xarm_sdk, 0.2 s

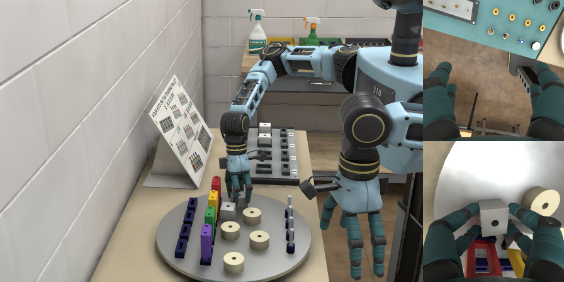R 402 -202 58, -1 21 -98, -7 98 21, 37, tips 19 -26 131, 19 27 131, -19 27 131, -19 -27 131. L 359 443 338, 0 0 -100, 0 -100 0, 112, tips 19 66 131, 19 -66 131, -19 -66 131, -19 66 131. Base. Camera 688 1088 843, -14 -90 -42, -99 16 -2
right.set_servo_cartesian([402.4, -201.5, 57.7, 168.0, 0.1, -176.0])
right.set_gripper_position(285)
right.move_thumb(18.7, -26.3, 131.4)
right.move_index(18.6, 27.3, 131.3)
right.move_middle(-18.6, 27.1, 131.2)
right.move_ring(-18.6, -27.1, 130.8)
left.set_servo_cartesian([358.5, 442.6, 337.9, 179.9, 0.1, 0.0])
left.set_gripper_position(850)
left.move_thumb(18.6, 66.1, 131.0)
left.move_index(18.6, -66.1, 131.0)
left.move_middle(-18.6, -66.1, 131.0)
left.move_ring(-18.6, 66.1, 131.0)
base.move(0.0, 0.0, 0.0)

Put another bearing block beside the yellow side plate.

right.set_servo_cartesian([402.6, -201.5, 57.2, 168.1, 0.2, -176.0])
right.set_gripper_position(159)
right.move_thumb(18.7, -20.3, 129.9)
right.move_index(18.6, 19.4, 129.4)
right.move_middle(-18.6, 19.5, 129.3)
right.move_ring(-18.6, -20.1, 129.9)
left.set_servo_cartesian([358.4, 442.8, 337.9, 179.9, 0.2, 0.0])
